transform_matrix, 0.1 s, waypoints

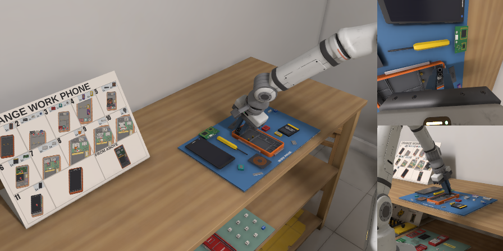R 634 -36 43, 36 -19 -91, 87 -27 40, 14. Camera 306 948 775, 39 -72 -58, -88 -47 0
matrix: 0.327 0.875 0.357 0.634 0.942 -0.273 -0.194 -0.036 -0.072 0.400 -0.914 0.043; gripper: 0.014

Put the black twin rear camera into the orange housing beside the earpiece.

matrix: 0.329 0.873 0.359 0.633 0.942 -0.276 -0.191 -0.037 -0.067 0.401 -0.914 0.039; gripper: 0.013
